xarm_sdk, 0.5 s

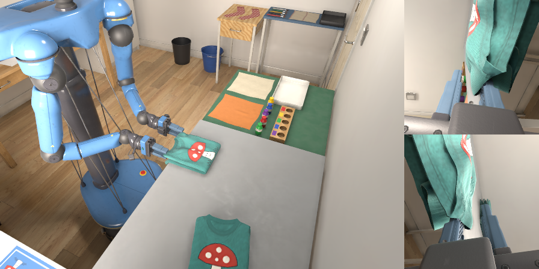R 433 -55 35, 99 0 -10, 10 0 99, 28. L 434 108 35, 99 0 -10, -10 0 -99, 28. Base. Camera 934 -771 958, -29 67 -68, 92 40 1
right.set_servo_cartesian([433.3, -55.0, 35.5, 96.0, 0.0, 90.0])
right.set_gripper_position(256)
left.set_servo_cartesian([434.4, 107.6, 34.7, -96.0, 0.0, -89.8])
left.set_gripper_position(256)
base.move(0.0, 0.0, 0.0)

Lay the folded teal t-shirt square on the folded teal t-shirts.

right.set_servo_cartesian([400.9, -55.1, 35.6, 93.6, -0.1, 90.1])
right.set_gripper_position(659)
left.set_servo_cartesian([402.1, 107.0, 35.4, -93.6, 0.0, -89.9])
left.set_gripper_position(655)
base.move(-0.2, 0.0, 0.0)
